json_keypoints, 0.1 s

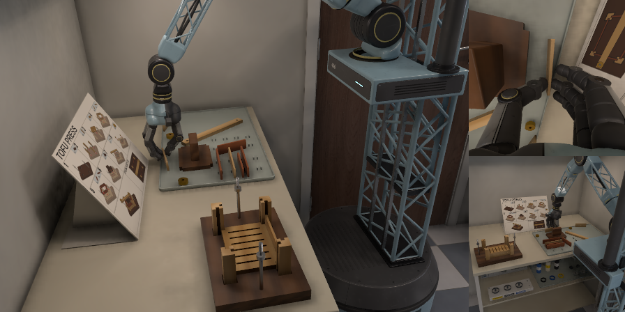R 792 18 46, 8 1 -100, 99 11 8, 2, tips 0 -9 176, 30 25 178, 0 16 178, -30 25 178. Camera 752 1290 687, -13 -87 -48, -98 18 -4
{"arm": {"points": [782.1, 16.3, 165.1, 781.2, 16.8, 44.6, 802.5, 19.2, 46.4], "thumb": [0.0, -9.1, 175.5], "index": [30.3, 24.8, 178.3], "middle": [0.0, 15.8, 177.6], "ring": [-30.3, 25.1, 178.5]}}

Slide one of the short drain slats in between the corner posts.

{"arm": {"points": [782.2, 16.4, 169.9, 782.1, 17.0, 49.5, 801.9, 19.2, 51.1], "thumb": [0.0, 1.3, 170.2], "index": [30.3, 24.4, 178.2], "middle": [0.0, 3.2, 173.1], "ring": [-30.3, 24.9, 178.5]}}
